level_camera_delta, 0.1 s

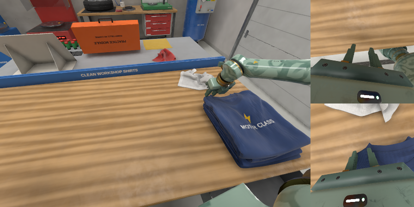R 293 436 494, -6 94 34, 98 0 19, 30. L -418 297 107, 0 100 1, 98 0 -18, 40. Base. Head -20 46. Camera 1339, 0 72 70, 100 0 0

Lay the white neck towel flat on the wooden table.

R498501510501499501500 L500500500 B500500500
